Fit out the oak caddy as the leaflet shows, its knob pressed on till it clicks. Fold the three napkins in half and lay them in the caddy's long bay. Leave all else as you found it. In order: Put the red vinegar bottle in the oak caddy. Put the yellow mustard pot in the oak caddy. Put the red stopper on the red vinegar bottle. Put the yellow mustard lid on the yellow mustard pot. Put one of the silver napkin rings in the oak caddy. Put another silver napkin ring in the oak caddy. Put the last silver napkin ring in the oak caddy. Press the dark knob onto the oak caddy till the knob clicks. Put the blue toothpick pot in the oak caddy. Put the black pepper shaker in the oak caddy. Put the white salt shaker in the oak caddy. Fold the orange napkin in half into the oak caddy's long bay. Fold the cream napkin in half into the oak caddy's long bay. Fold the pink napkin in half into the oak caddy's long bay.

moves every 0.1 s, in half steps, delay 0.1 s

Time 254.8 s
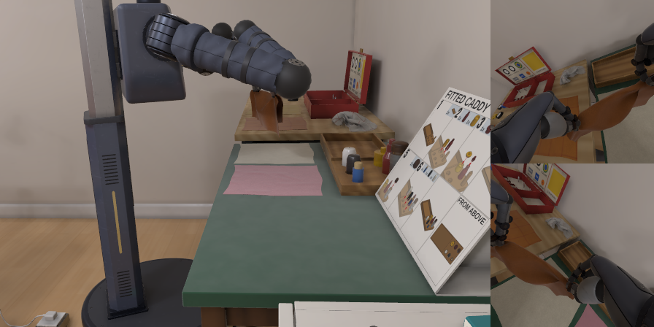C517 R520553598495599511595501532000t519551622i518564624m506545562r490543556l478542551e524532513 L507552641505599489405501468000t513456625i522453624m506444627r490457556l478458551e458535709

B500500434
B500500440
B500500445
B500500450
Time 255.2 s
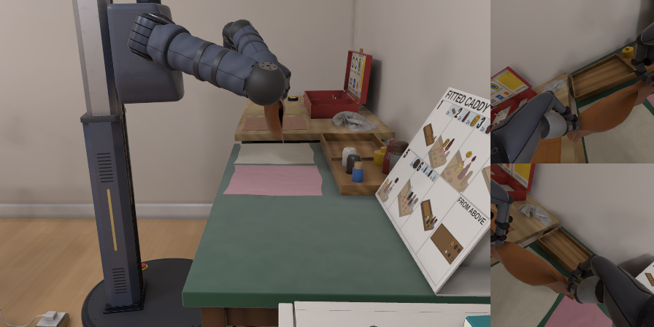C517 R520553577497599512599501512000t518551622i518564624m506545562r490543556l478542551e508532493 L516552621503599488401501487000t513456625i522453624m506444627r490457556l478458551e481535698

B500500455
B500500462
B500500468
B500500475
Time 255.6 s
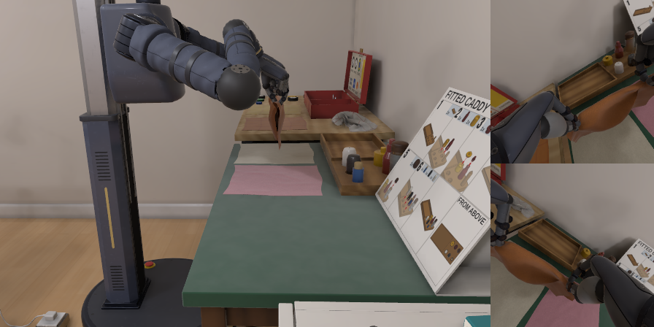C517 R518553563499599512600501499000t518551622i518564624m506545562r490543556l478542551e494532481 L520552607501599488400501501000t513456625i522453624m506444627r490457556l478458551e496535688

B500500481
R501500502 L500500503 B500500488
hold
R500500503
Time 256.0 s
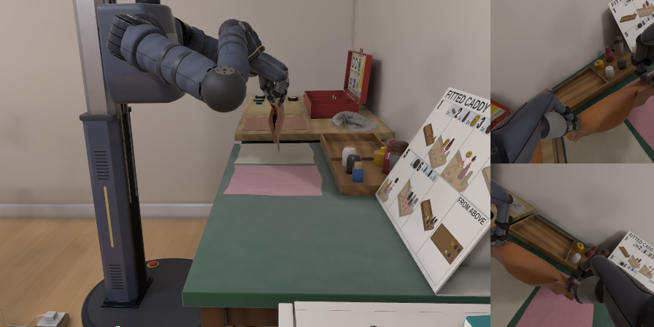C517 R516553557500599512600501493000t518551622i518564624m506545562r490543556l478542551e488532477 L521552601501599488400501507000t513456625i522453624m506444627r490457556l478458551e502535684

hold
hold
hold
hold
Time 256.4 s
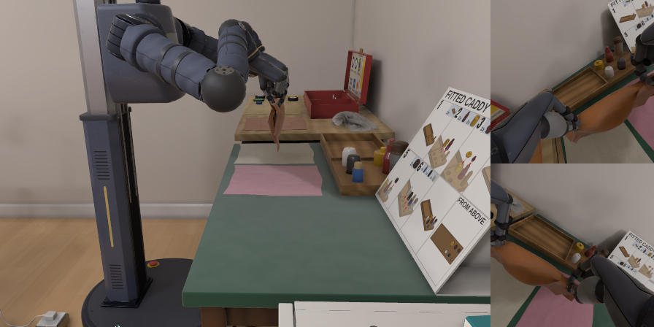C517 R516553557500599512600501492000t518551622i518564624m506545562r490543556l478542551e488532477 L521552601501599488400501507000t513456625i522453624m506444627r490457556l478458551e502535684

hold
hold
hold
hold
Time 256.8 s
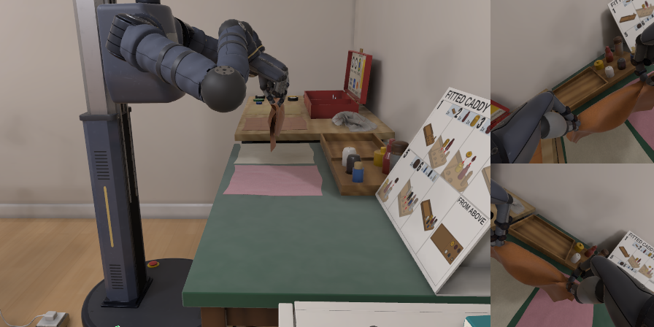C517 R516553557500599512600501493000t518551622i518564624m506545562r490543556l478542551e488532477 L521552601501599488400501507000t513456625i522453624m506444627r490457556l478458551e502535684

hold
hold
hold
hold
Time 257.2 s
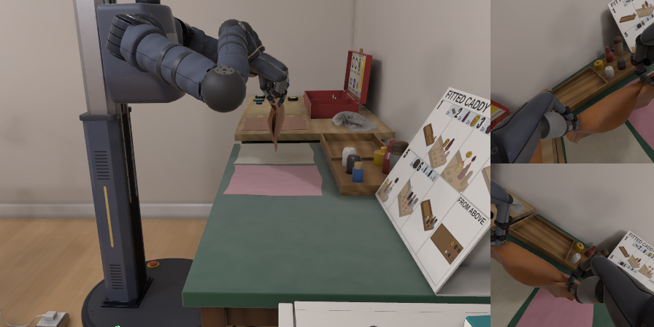C517 R516553557500599512600501493000t518551622i518564624m506545562r490543556l478542551e488532477 L521552601501599488400501507000t513456625i522453624m506444627r490457556l478458551e502535684

hold
hold
hold
hold
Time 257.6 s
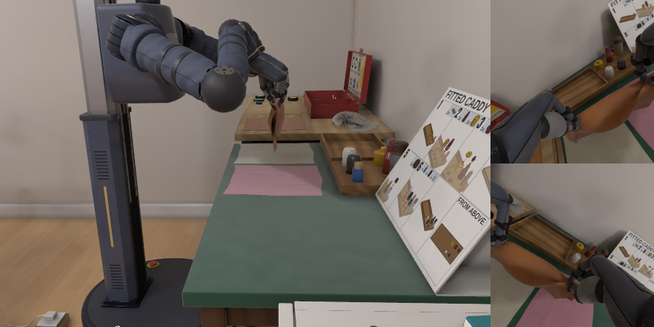C517 R516553557500599512600501493000t518551622i518564624m506545562r490543556l478542551e488532477 L521552601501599488400501507000t513456625i522453624m506444627r490457556l478458551e502535684

hold
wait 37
R503500500 L503500500
R507500502 L507500502e500484510
R513498508 L513500508e498476517
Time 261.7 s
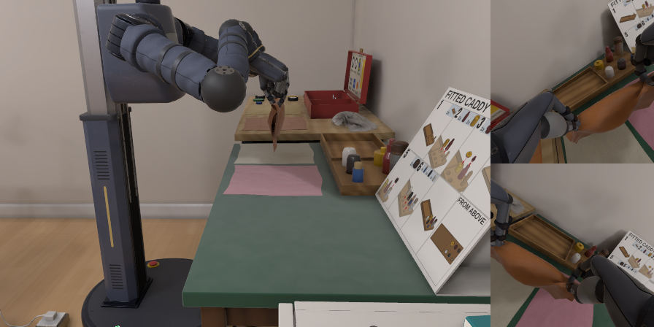C517 R517553557500599512600501492000t518551622i518564624m506545562r490543556l478542551e488532477 L521552601501599488400501507000t513456625i522453624m506444627r490457556l478458551e502535684

R518498511500500497500 L520500513500500497500e494478522
R526498515 L526500515
R535498517499498496500 L532498516499500498500
R541496519499498496500 L540498520498498497500
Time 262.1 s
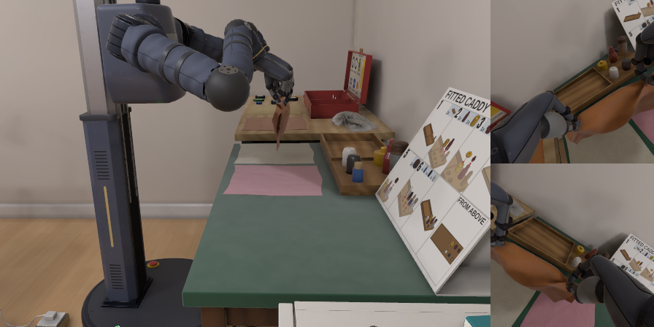C517 R522552560501599512600500493000t518551622i518564624m506545562r490543556l478542551e490532479 L526552604502599488400503507000t513456625i522453624m506444627r490457556l478458551e501531688

R547498523501500494500 L548500524499498496500
R553496528501500494500 L555500527
R559496529500498493500 L559500529499500496500
R561494529500498493500 L560500530500498493500
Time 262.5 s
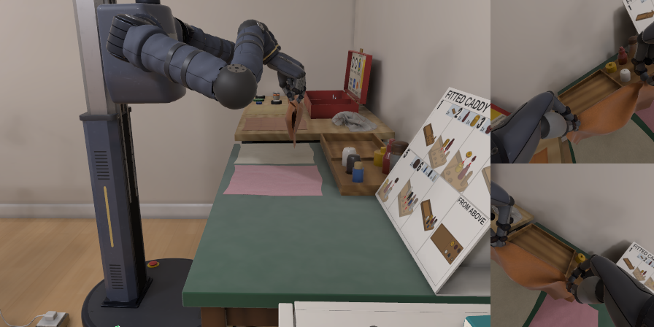C517 R532552565505599512600496494000t518551622i518564624m506545562r490543556l478542551e494532484 L537552609504599488400505506000t513456625i522453624m506444627r490457556l478458551e497530693

R559496529500498493500 L560498530t505473489i498511495m500515493
R560496528500498493500e519490526 L560498528499500496500t504475490i498510495m500514493
R562498524501500494500e519488529 L563500525500500493500i497509496
R564498520501500492500e515492524 L564502520500498493500t503473488m497515492
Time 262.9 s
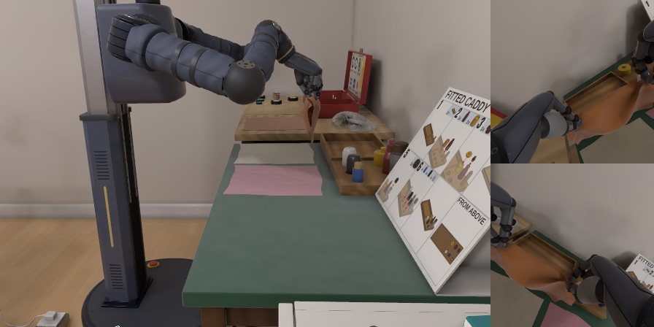C517 R546551571509599511600492495000t518551622i518564624m506545562r490543556l478542551e498530491 L550552615508599487401508506000t515456625i525455624m508444627r490457556l478458551e495529696

R565500514501500492500 L565502514500498493500t503474489
R568500507501500492500 L565502507498500491500t503475490m498514493
R568502502500500490500 L566504501498500491500t504473488i496510495m500515492
R566502498500500490500 L566506498498500491500t505468485i496512494m500517491
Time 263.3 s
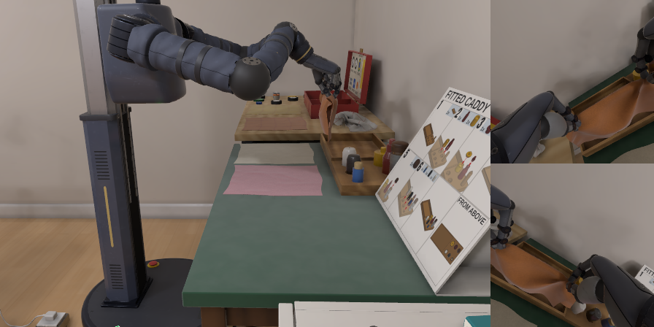C517 R560551574514598512599486495000t518551622i518564624m506545562r490543556l478542551e501529496 L565553618513598487401514505000t513456625i523455624m505444626r490457556l478458551e496529695

R566504498500500490500 L566506496500500490500t506464482i495513493m499519490
R566504498501500492500 L565506497500500490500t506460479i494515492m497522488
R568504497500500493500e508490514 L565506497498500491500t506457475i493518490m496523487
R568502497498500491500 L566504498498500491500t507453471i492520489m496525485
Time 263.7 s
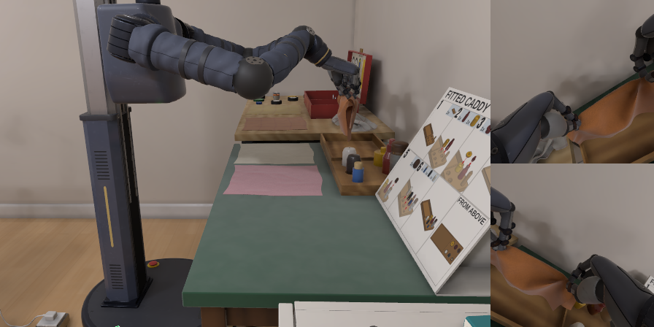C517 R575552574520597511598481495000t518551622i518564624m506545562r490543556l478542551e503529499 L579554618519597487402520505000t515456625i523454624m508444627r490457556l478458551e499531690

R568502497500500490500 L568504497500500490500
R566504498500500490500 L568506497500500490500
R566504496500500490500 L565506497498498491500
R568504497500500490500 L565506497498498491500
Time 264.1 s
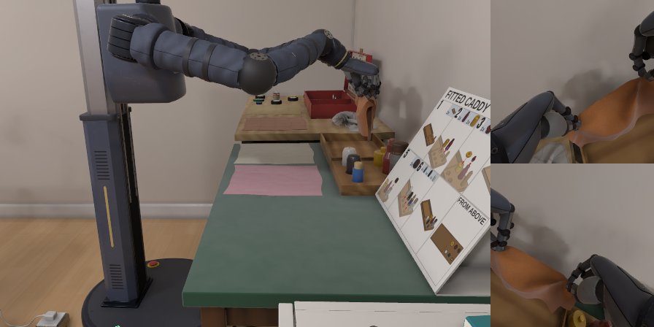C517 R590552573526596511597475496000t518551622i518564624m506545562r490543556l478542551e505527505 L594555617525596487403525505000t513455625i523456623m506444626r490457556l478458551e503532684

R568502497501500492500 L566506498500500490500
R566502498501500492500 L566506498500500490500
R563506498500500490500 L563508498498500491500e523490463
R552518499498502491500 L552520496500500493500e516496468
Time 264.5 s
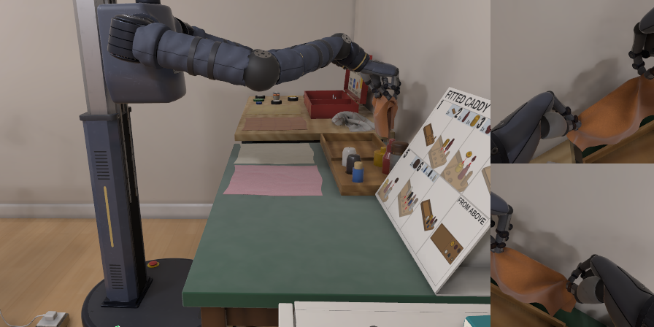C517 R605553573531594511595469496000t518551622i518564624m506545562r490543556l478542551e507526512 L609557617530594486405531505000t513455625i523456623m506444626r490457556l478458551e508532676

R536532498500502493500 L536532498501500494500
R517538500 L517538500
R503538500e498512504 L504538499t508456474i493516491m498524486
R496532501500502500500 L497532500499502498500t506463481i495512493m499521489l500500499
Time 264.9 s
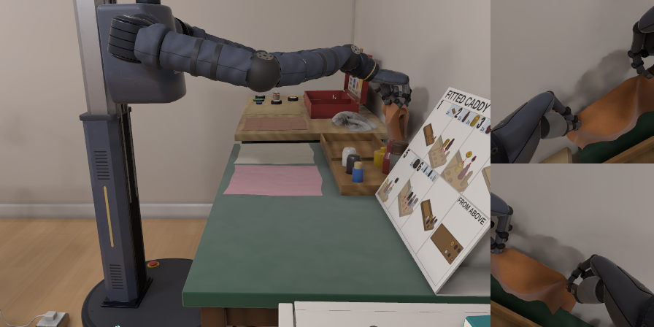C517 R612560573535593510594466495000t518551622i518564624m506545562r490543556l478542551e508527519 L615564617533594486406534505000t513455625i523456623m506444626r490457556l478458551e510533670

R494526499 L496526501t505471487i496509496m499517492r500499499l500499499
R496518501 L498516501t504476490i497507497m499515493
R497510500 L500510500
L499504498r500501500l500501500
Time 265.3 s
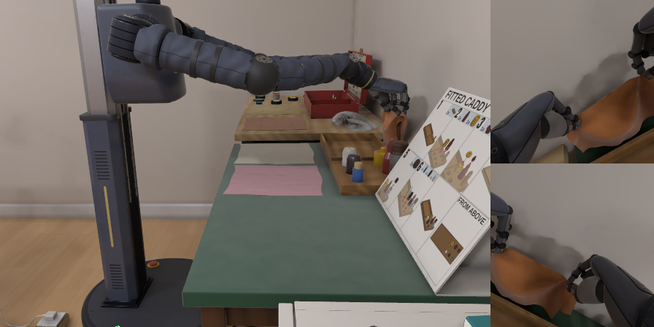C517 R611565573535593510594466495000t518551622i518564624m506545562r490543556l478542551e507529519 L615569617533593486406534506000t513455625i524455624m505443627r490456555l478457550e509535670

R499502498
hold
Lr499500501l501500501
hold
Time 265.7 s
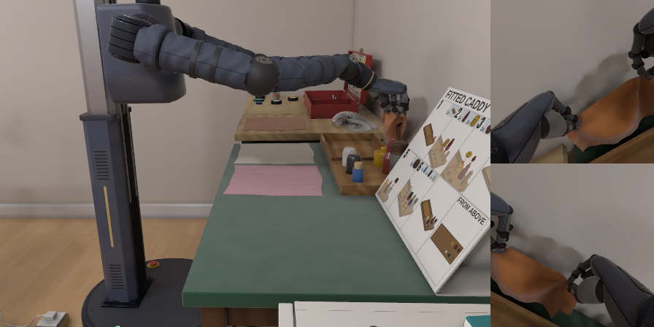C517 R611565573535593510594466495000t518551622i518564624m506545562r490543556l478542551e507530519 L615569617533593486406534506000t514455625i523454624m506443627r490457555l478458550e509536670

hold
hold
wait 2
R499498498
hold
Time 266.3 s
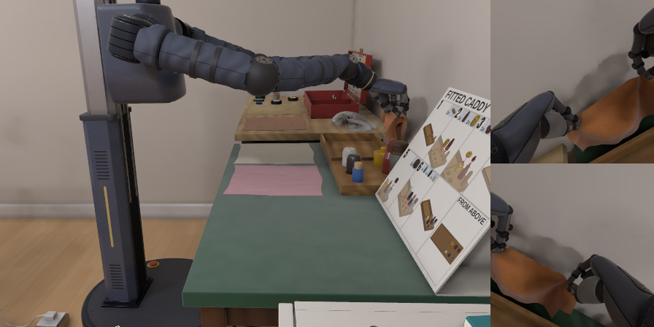C517 R611565573535593510594466495000t518551622i518564624m506545562r490543556l478542551e507530519 L615569617533593486406534506000t514455625i523454624m506443627r489457556l478458551e509536670

hold
hold
hold
hold
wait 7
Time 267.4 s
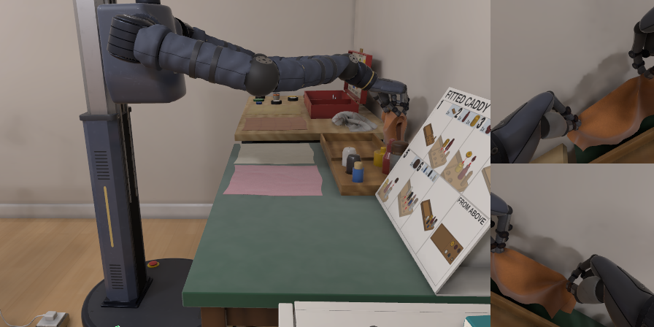C517 R611565572535593510594466495000t518551622i518564624m506545562r490543556l478542551e507530518 L615569617533593486406534506000t514455625i523454624m506443627r489457556l478458551e509536670

hold
hold
hold
hold
hold
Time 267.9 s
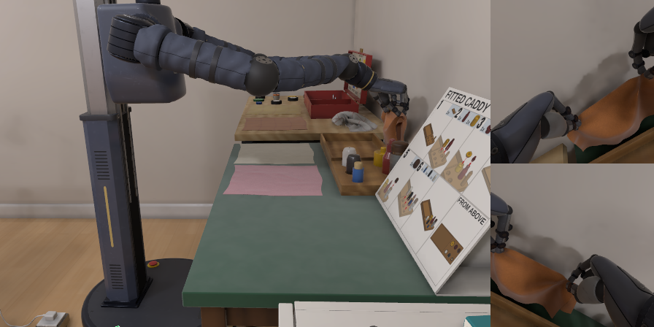C517 R611565572535593510594466495000t518551622i518564624m506545562r490543556l478542551e507530518 L615569617533593486406534506000t514455625i523454624m506443627r489457556l478458551e509536670

hold
hold
hold
hold
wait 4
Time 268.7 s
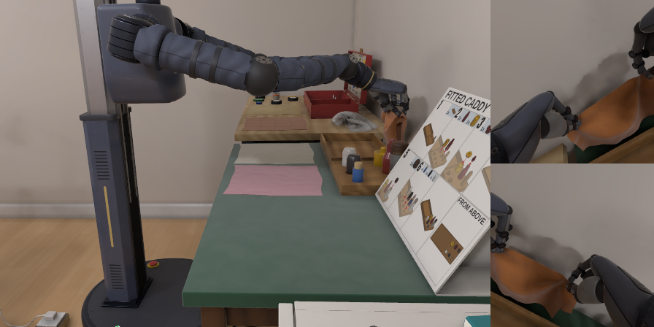C517 R611565572535593510594466495000t518551622i518564624m506545562r490543556l478542551e507530518 L615569617533593486406534506000t514455625i523454624m506443627r489457556l478458551e509536670

hold
hold
hold
hold
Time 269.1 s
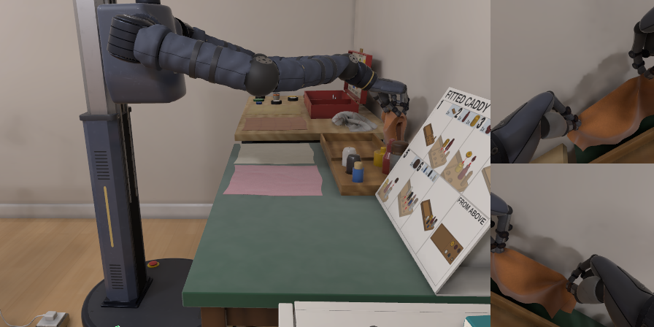C517 R611565572535593510594466495000t518551622i518564624m506545562r490543556l478542551e507530518 L615569617533593486406534506000t514455625i523454624m506443627r489457556l478458551e509536670

hold
hold
hold
hold
hold
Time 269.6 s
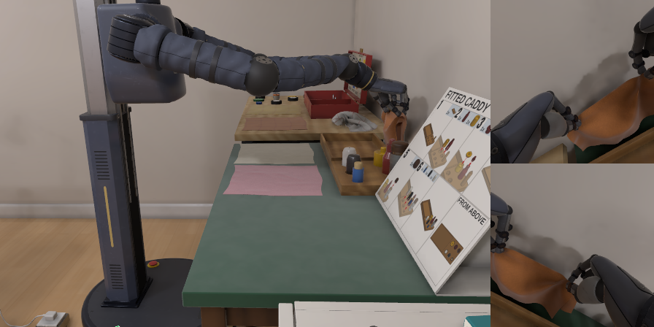C517 R611565572535593510594466495000t518550622i518564624m506545562r490543556l478542551e507530518 L615569617533593486406534506000t514455625i523454624m506443627r489457556l478458551e509536670

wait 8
R498500501 L497500500
R496500501 L496502501
R493502500 L494502502
R492504499 L493502500
R490504500 L492502499501500502500
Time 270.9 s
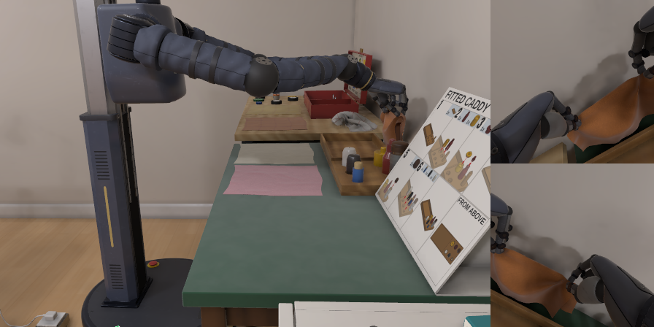C517 R610566573535593510594466494000t518550622i518564624m506545562r490543556l478542551e507530518 L614569617533593486406534506000t514455625i523454624m506443627r489457556l478458551e509536671

R488504501501500502500 L490504500
R488504501 L490502500
R488504501500502503500 L491504502
R490504500 L491504502500502503500
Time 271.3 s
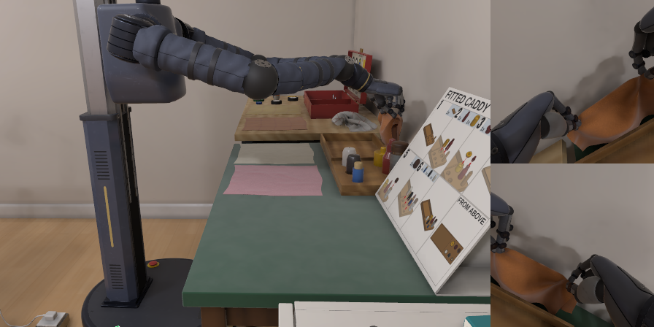C517 R607567573534593510594467494000t518550622i518564624m506545562r490543556l478542551e506532516 L612570617532594486406534506000t514455625i523454624m506443627r489457556l478458551e508537672

R490504500 L490504500
R490504500 L490502500
R488504501 L490504500
R488504501501500502500 L491504502
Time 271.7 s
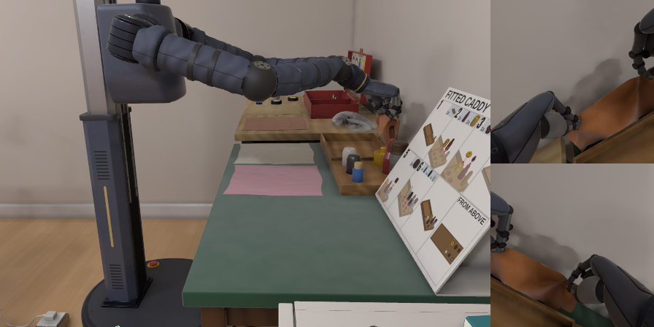C517 R605567573533594510594467493000t518550622i518564624m506545562r490543556l478542551e506532515 L610571617531594486406532507000t514455625i523454624m506443627r489457556l478458551e507537673

R488504501 L491504502
R490504500 L490504500500500503500
R490504500500500503500 L490504500
R490506500 L490504500
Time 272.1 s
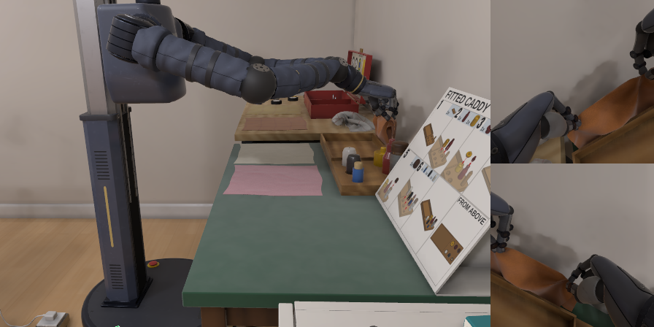C517 R603568573533594510595468493000t518550622i518564624m506545562r490543556l478542551e505534513 L608572617530594486405531507000t514455625i523454624m506443627r489457556l478458551e506538674

R490506500 L491504502500502500500
R488506501500502500500 L491504502
R488504501 L493506500501502502500
R491506502500502503500 L492506499
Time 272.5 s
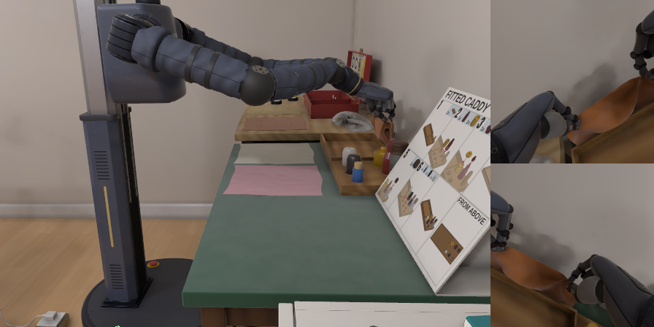C517 R600570573532594510595469493000t518550622i518564624m506545562r490543556l478542551e505535512 L606573617530594485405531508000t514455625i523454624m506443627r489457556l478458551e505539676

R491506502 L490504500500500503500
R490506503 L490504500500500503500
R490504500501500502500 L491504502
R490504500 L493506500501502502500
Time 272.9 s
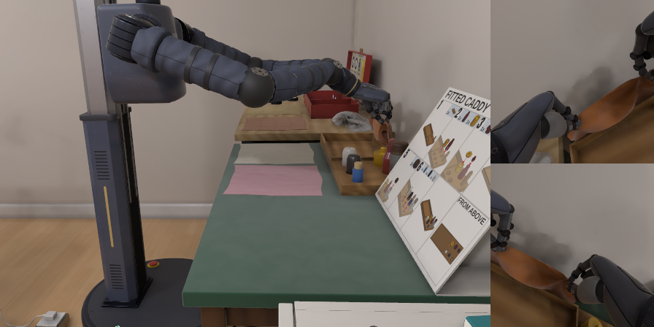C517 R598571573531595510595470492000t518550622i518564624m506545562r490543556l478542551e504536512 L604574617528595485405529508000t514455625i523454624m506443627r489457556l478458551e504539677

R490506500500502503500 L493506500
R490508500 L491506502
R491506502 L491506502500500503500
R490506500501500502500 L491504502500502503500
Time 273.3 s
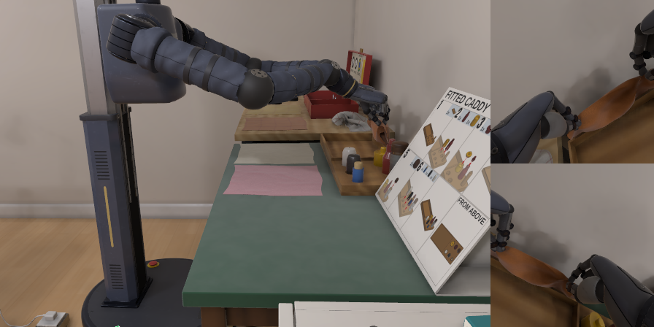C517 R596572573529595509595472491000t518550622i518564624m506545562r490543556l478542551e504537511 L602576617527595486405529509000t514455625i523454624m506443627r489457556l478458551e503540678

R490506500e498500494 L492504499
R490506500500502503500e499498496 L492506499
R490506500e500498497 L492506499500500503500
R491506502 L491506502
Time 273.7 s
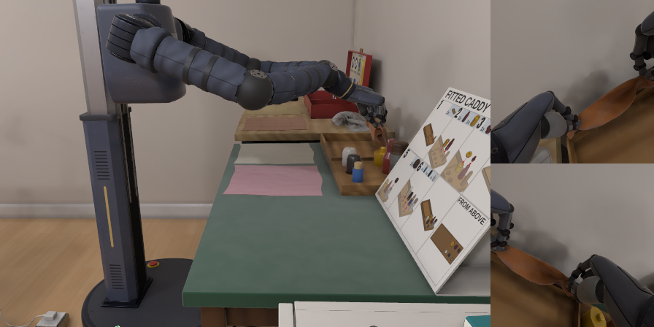C517 R594574573528596509596473490000t518550622i518564624m506545562r490543556l478542551e503537510 L601577617526595485404528510000t514455625i523454624m506443627r489457556l478458551e503540679

R491506502501500502500 L491506502501502502500
R490506500 L491506502501502502500
R490506500501502502500 L492504499
R490506500 L492504499
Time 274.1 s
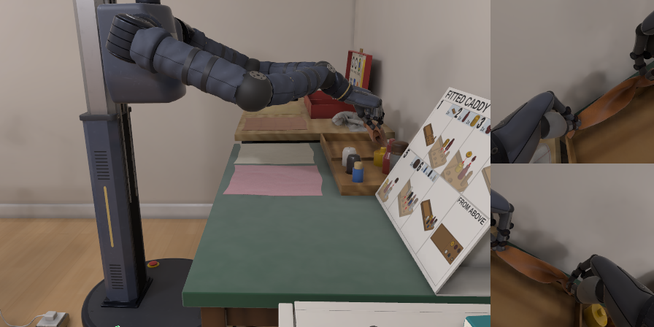C517 R592575573527596510596474490000t518550622i518564624m506545562r490543556l478542551e503538509 L599578618524596485404526511000t514455625i523454624m506443627r489457556l478458551e502540679

R491506502500502503500 L493506500500502503500
R491506502 L491506502
R491506502 L491506502
R490506500500500503500 L491506502501500502500
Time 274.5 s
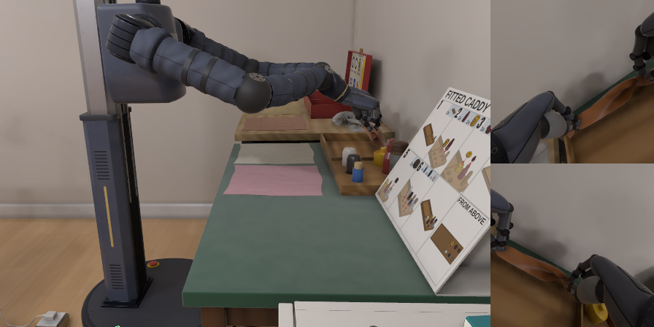C517 R590577574526596509596475489000t518550622i518564624m506545562r490543556l478542551e502539509 L597579617523596485404525512000t514455625i523454624m506443627r489457556l478458551e501541680

R490506500 L493504500
R490506500 L492504499500502503500
R490506500501502502500 L490506500500502503500
R490506500 L491506502
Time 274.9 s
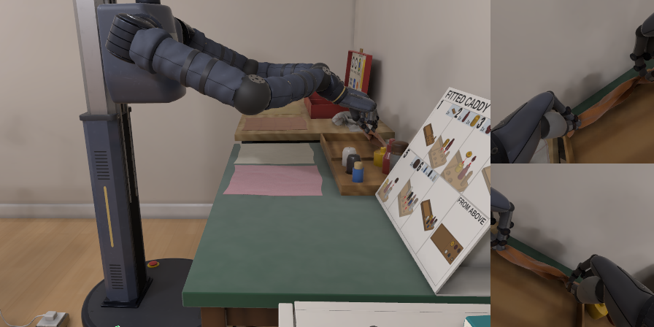C517 R588578574525596509596476488000t518550622i518564624m506545562r490543556l478542551e502540509 L595580618521597485403523512000t514455625i524454624m506443627r489457556l478458551e500541681

R490506500500500503500 L493504500501500502500
R490506500500500503500 L493504500500500503500
R490506500 L492504499500502503500
R490506500501502502500 L490506500
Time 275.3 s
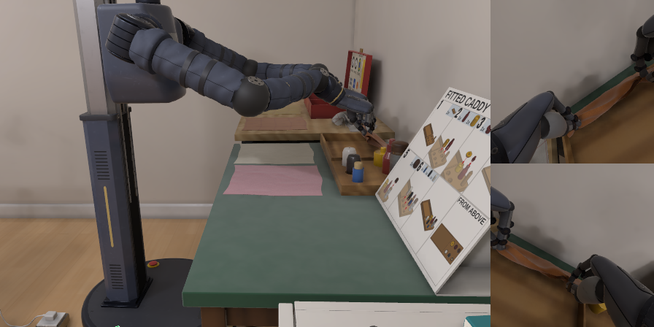C517 R586580574523597509597478488000t518550622i518564624m506545562r490543556l478542551e501540508 L593582618520597485403522513000t514455625i523454624m506443627r489457556l478458551e500541682

R491506502500502503500 L491504502502500503500
R491506502500500503500 L491504502501500504500
R491506502500500503500 L492504499
R490506500 L490506500501502502500e499494506
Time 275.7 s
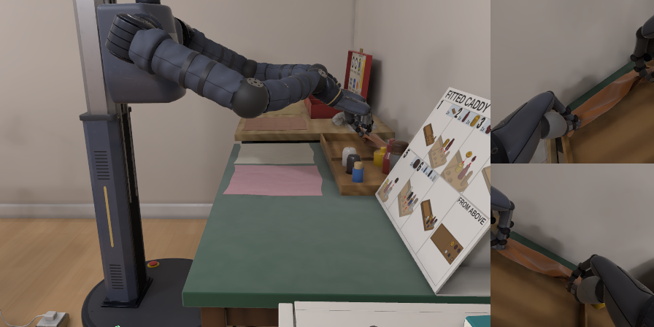C517 R584581574522597509597480487000t518550622i518564624m506545562r490543556l478542551e500541508 L591583618518597485403520513000t514455625i524454624m506443627r489457556l478458551e499542682

R490506500501500502500 L491504502
R490506500502500503500 L493504500500500503500
R491506502 L492504499
R491504502500502503500 L492504499500500503500
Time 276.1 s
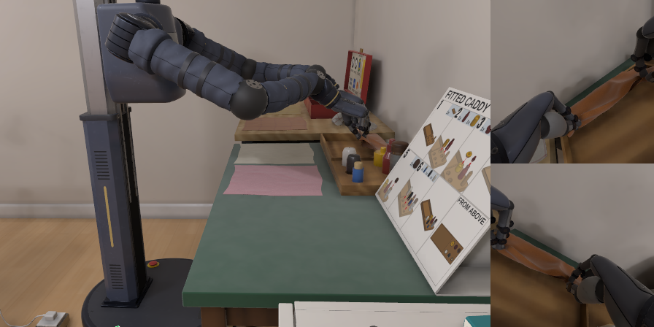C517 R582582574520597510597482487000t518550622i518564624m506545562r490543556l478542551e500542507 L590584618516598486403518514000t514455625i524454624m506443627r489457556l478458551e499541684

R490504500500502503500 L491504502
R488504501 L491504502500502503500
R490506500500500503500 L490504500501502504500
R490506500 L490504500
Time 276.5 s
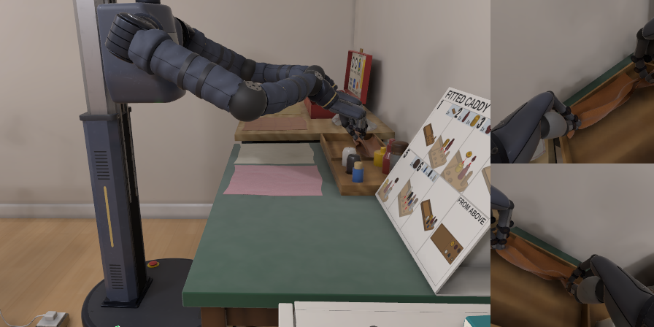C517 R580583574519598510597483486000t518550622i518564624m506545562r490543556l478542551e499543507 L588585618514598485402516515000t514455625i524454624m506443627r489457556l478458551e498541684

R490506500500500503500 L491504502
R490506500500502503500 L491506502501500502500
R490506500502502503500 L490504500501500504500
R490506500502500503500 L490504500
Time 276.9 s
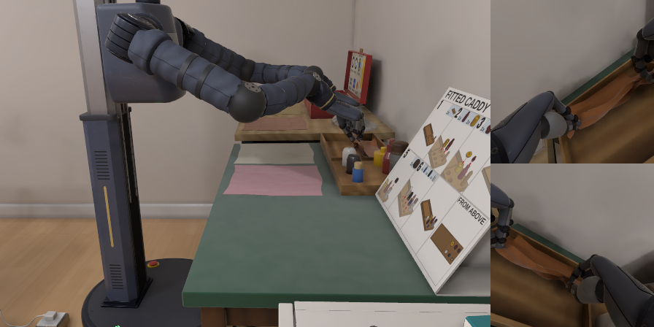C517 R577585574517598510598485485000t518550622i518564624m506545562r490543556l478542551e499544507 L586586618512598486402514515000t514455625i524454624m506443627r489457556l478458551e498541685

R492504499500500503500 L491502502500502503500
R490504500500500503500 L490504500
R490504503500500503500 L492504499501500504500
R490504500500500503500 L493504500
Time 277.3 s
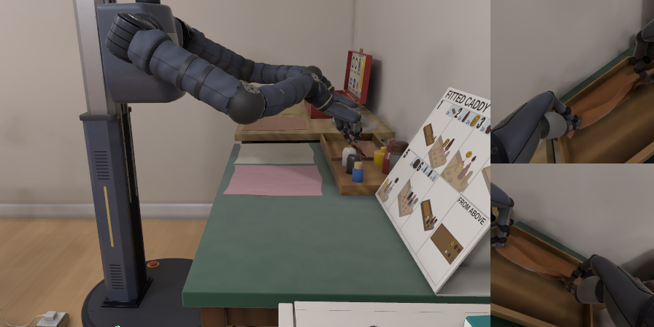C517 R575586574514598510598487485000t518550622i518564624m506545562r490543556l478542551e498545506 L583587618510598486402512516000t514455625i524454624m506443627r489457556l478458551e497541686

R490504500501500504500 L493502500502500503500
R490506500 L490504500
R490504500501500504500 L490502500500502503500
R490504500e502496496 L488504501501502504500
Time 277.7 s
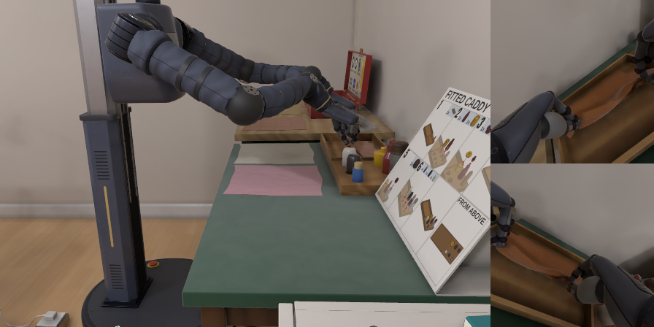C517 R573587575512599510598490485000t518550622i518564624m506545562r490543556l478542551e498545506 L582588618508599487402510516000t514455625i524454624m506443627r489457556l478458551e497541686

R488504501501502504500 L490502500501500504500
R488504501 L490502500
R490504503501500504500 L491502502500500503500
R490504500 L491504502501500504500
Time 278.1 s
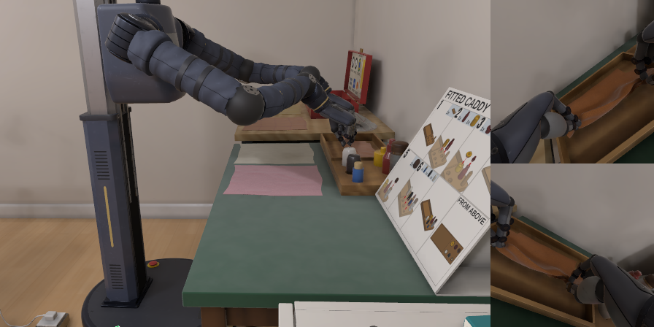C517 R571588575509599511598492484000t518550622i518564624m506545562r490543556l478542551e498545505 L579588618505599487402507516000t514455625i524454624m506443627r489457556l478458551e496541687

R490504500501500504500 L493502500501500504500
R490504500 L492502499
R490504500501500504500 L490502500501500504500
R490504500 L488504501
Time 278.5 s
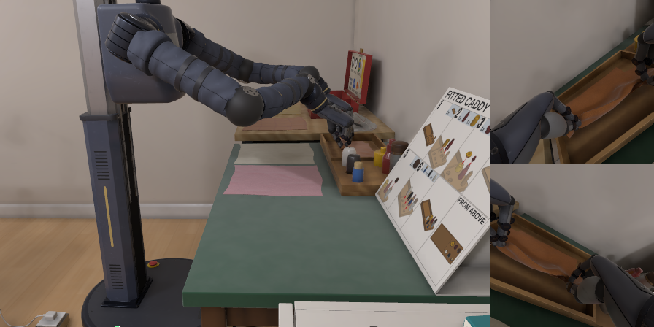C517 R569589575507599511599495484000t518550622i518564624m506545562r490543556l478542551e497546505 L578589618503599487401505516000t514455625i524454624m506443627r489457556l478458551e496541687

R490504500501500504500 L490502500500502503500
R488504501 L491504502501502504500
R488504501501500504500 L491504502
R490504500 L492502499
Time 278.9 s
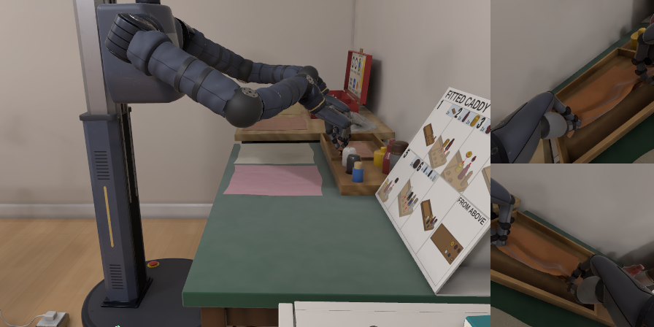C517 R566590575504599512599498484000t518550622i518564624m506545562r490543556l478542551e497546504 L575590619499599488401502517000t514455625i524454624m506443627r489457556l478458551e496541688

R493502500 L492502499500500503500
R494502499501500502500
L497500500501500502500
L498500501
